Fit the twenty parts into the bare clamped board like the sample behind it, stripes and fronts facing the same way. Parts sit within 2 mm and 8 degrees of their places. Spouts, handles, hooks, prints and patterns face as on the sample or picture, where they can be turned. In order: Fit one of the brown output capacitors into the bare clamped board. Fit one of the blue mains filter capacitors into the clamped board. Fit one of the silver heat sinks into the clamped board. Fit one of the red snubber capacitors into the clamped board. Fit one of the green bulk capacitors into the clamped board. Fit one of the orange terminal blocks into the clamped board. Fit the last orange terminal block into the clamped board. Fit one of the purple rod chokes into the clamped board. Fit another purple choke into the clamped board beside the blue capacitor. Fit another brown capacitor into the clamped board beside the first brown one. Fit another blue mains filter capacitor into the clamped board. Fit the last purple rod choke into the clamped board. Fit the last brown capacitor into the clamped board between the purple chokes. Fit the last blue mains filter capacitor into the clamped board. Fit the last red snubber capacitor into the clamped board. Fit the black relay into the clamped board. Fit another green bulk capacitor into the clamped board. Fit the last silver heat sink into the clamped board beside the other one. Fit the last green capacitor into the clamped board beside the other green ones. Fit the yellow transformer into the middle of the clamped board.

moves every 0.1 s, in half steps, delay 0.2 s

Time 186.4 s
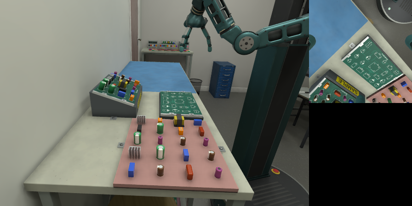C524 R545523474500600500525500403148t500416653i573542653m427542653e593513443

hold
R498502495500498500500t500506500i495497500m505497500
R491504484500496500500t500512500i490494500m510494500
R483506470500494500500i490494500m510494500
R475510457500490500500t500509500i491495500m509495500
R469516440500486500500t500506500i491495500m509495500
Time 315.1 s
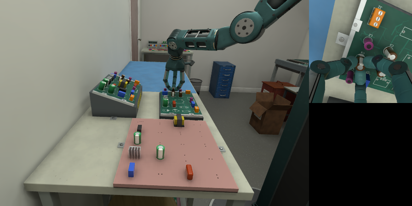C524 R524570459500600500482500402011t500486652i512507652m488507652e572500401

R500502500i492494495m508493495
Ri492494495m508493495
Ri492494495m508493495
Ri492494495m508493495
Rt500504498i496497498m504497498
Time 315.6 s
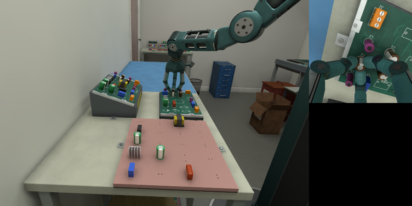C524 R524572459500600500482500402012t500485652i512507652m487507652e571499402

Rt500499500i500500501m500500501
Ri501500500m499500500
Rt500498500i501501500m499501500
Rt500498500i502501499m498501499
R500500500t500498500
hold
Rt500499500i502501500
Rt500499501i502501501m499501501
R500498500i502501501
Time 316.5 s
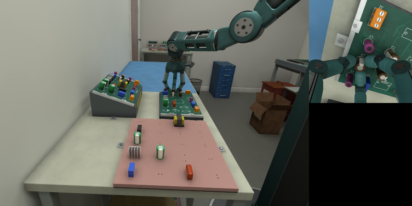C524 R524572459500600500481500402018t500482652i514508652m485509651e571499402

Rt500499501
Rt500499500
R500492500
R500478498
R496464486500496500500
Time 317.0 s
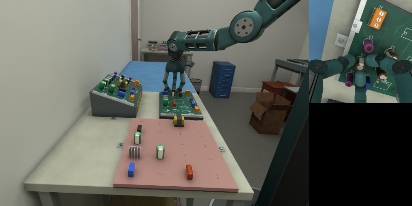C524 R524572459500600500481500402021t500481653i516509652m484509652e571499402

R491454465500490500500
R481456438500484500500
R473468409500476500500
R469480391500472500500
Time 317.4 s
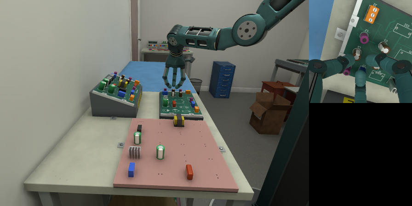C524 R523563454499600501486501401021t500481653i516509652m484509652e574504396

R468492381500470498500
R465498380500468498500
R465500380498468500500
R465502380498468500500
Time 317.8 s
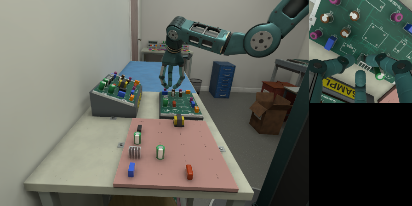C524 R517560433500600501505501400021t500481653i516509652m484509652e577509386

R465502380498468500500
R463500380498468500500
R465500380498468500500
R465500380498470500500
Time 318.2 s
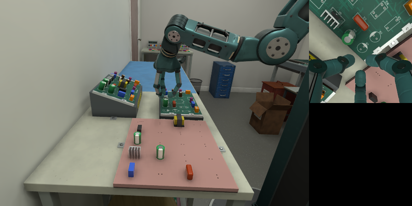C524 R509560406500600501530501404021t500481653i516509652m484509652e578511375

R465500380498470500500
R465500378498468498500
R465500380500468500500
R465500380500468500500
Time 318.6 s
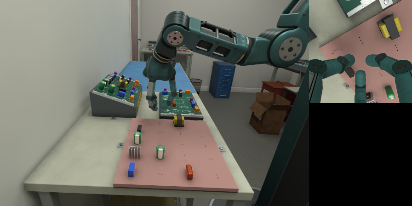C524 R500560376500600501554501416021t500481653i516509652m484509652e575510364

R465500380498468500500
R466504384498470500500
R469510389498472500500
R473522405498476500500
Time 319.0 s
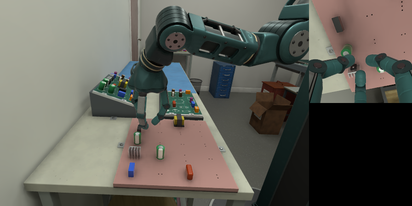C524 R494560353500600501571500430021t500481653i516509652m484509652e570506356

R478536426498480500500
R483544450498486500500
R490548469498492502500
R496544486498496502500
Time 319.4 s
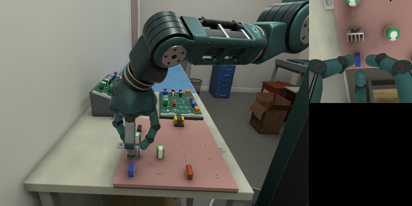C524 R488565332501600501583500444021t500481653i516509652m484509652e563499346

R499532496
R500518500
hold
R500502500
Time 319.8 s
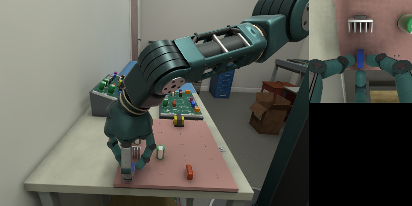C524 R486574327500600500585500448021t500481653i516509652m484509652e558494343

hold
hold
Rt500506500i496498500m504498500
hold
Rt500506500i495497500m504497500
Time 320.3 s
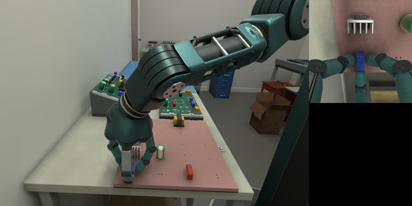C524 R486575327500600500585500448021t500481653i516509652m484509652e558493343

Ri498499500m505497500
Rt500500499i500500499
Rt500502499i498499499m501499500
Rt500506498i493496497m504498497
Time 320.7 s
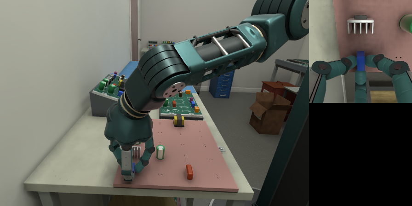C524 R486575327500600500585500447013t500486653i514508653m488507653e558494343

Rt500509496i489494495m507496495
R500494500
R500480500
R503468508500504500500t500507497i490494495
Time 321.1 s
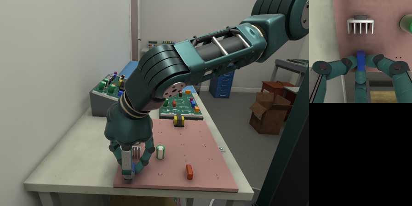C524 R486575327500600500585500447010t500487653i513507653m489506652e558494343

R511460521500510500500
R522458539500522498500
R532464560500534498500t500508496i489493494m507496496
R542476583502544498500t500509496i488493494m508495496
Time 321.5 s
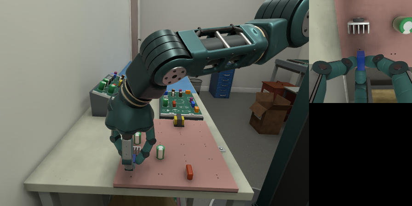C524 R488567330500600500582500443010t500487653i513507653m490506652e564500346

R552488600502554498500t500510495i488492493m509495495
R557496607502560498500i488492493
R557500609502560498500i488492493
R558500611502560498500i488492493
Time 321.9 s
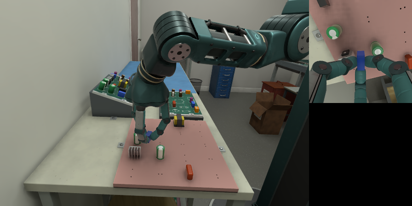C524 R496563346501600500561499421009t500487652i513507653m490506652e570506353

R558500613502562498500
R555500609501562496500
R555502609501560496500
R555502607504558497500
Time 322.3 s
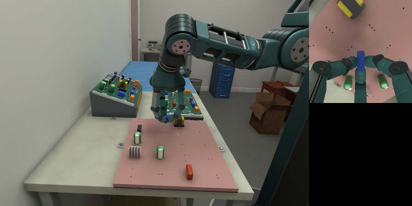C524 R509563371501600499519499402009t500487652i513507653m490506652e577511362

R552502602504556497500i488492493
R548506588504550497500i488492493
R541512575504542497500i488492493
R531520560502532498500i488491493
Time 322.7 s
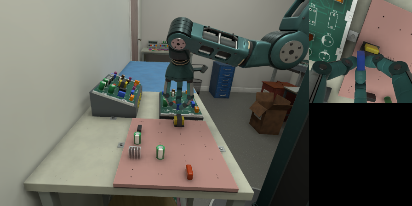C524 R522563394503600499474500403009t500487652i512507653m490506652e581513371

R522526543502522498500i488491493
R514528526502514500500i488491493
R505526509i489491493
R500518500i489491493
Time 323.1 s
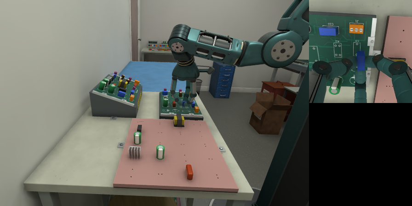C524 R529567408504600499450501413009t500487652i512507653m490506652e582513376

Ri489491493m509496495
Ri489491493
Ri489491493
Ri489491494
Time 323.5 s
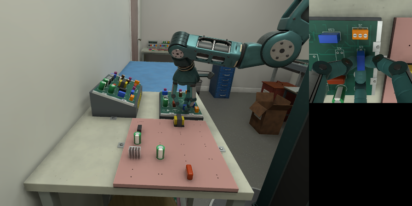C524 R530571409504600500448502415009t500487652i512507653m490506652e582513376

R500500500500502500500t501509496i489491494
R500502500500504500500t501509496i489491493m508496496
R500504500500504502500t501509496i488490493m508496496
R500506500i488490493m508496496
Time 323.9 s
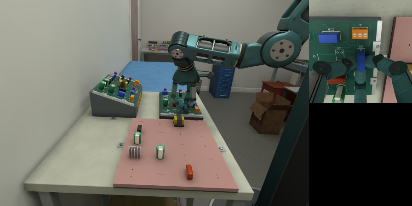C524 R530571409504600500447502415009t500487652i513507653m490506652e582512376

R502508500i489491493
R500510500i489491493
R500508500i489491493
Ri489491493m508496496
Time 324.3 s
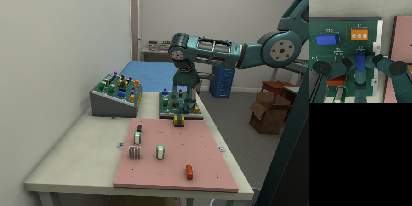C524 R530573409503600500446501416009t500487653i512507653m490506652e582513376

R500504500i489491493m508496496
Ri489491493m508496496
Ri489491493m508496496
R500500500t501509495i489490493m508496496
Rt501510495i489490493m508496496
Rt501510495i489490493m508496496
Rt501509496i489490493m508496496
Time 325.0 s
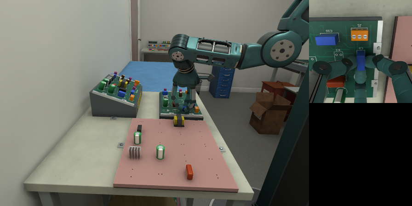C524 R530573409503600500446501416009t500487652i512507652m490506652e582513376

Rt501509496i489490493m508496496
Rt501509496i489490493m508496496
Ri489490493m507496496
Rt501510495i489490493
Rt501507497i492493495m505497497
Rt500502499i498498499m502499499
Rt500499500i501500500m499500500
Rt500498500i501501500m499501500
R500502500t500498500i501501500m498501500
Rt500498500i502501500m498501500
Rt500495500i504502500m495503500
hold
Ri502501500
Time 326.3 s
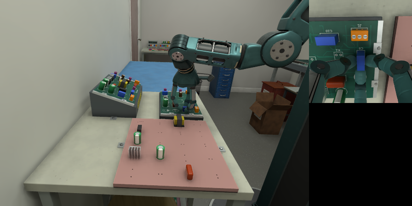C524 R530573409503600500446501416015t500484653i515509653m488507652e582513376

Rm498501501
hold
R500498500
hold
hold
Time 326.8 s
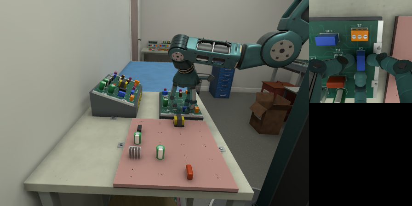C524 R530573409503600500446501416023t500480653i518510653m483510653e582513376

R500496500
R500486500
R499472496
R500456482503496504500
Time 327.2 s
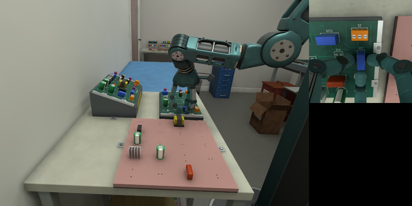C524 R530573409503600500446501416023t500480653i518510653m483510653e582513376

R497450466503494510500
R497458448506490517500
R494472430508486525500
R491486408506482525500
